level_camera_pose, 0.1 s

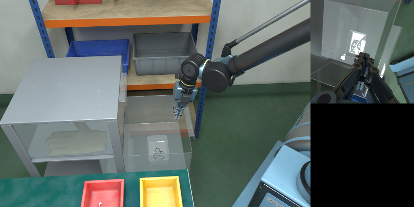R 90 801 802, -20 98 1, 98 20 5, 0. Camera 1513, 0 68 73, 100 1 0
R522700451480598501598520505000

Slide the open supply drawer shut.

R535700453472596499596528506000
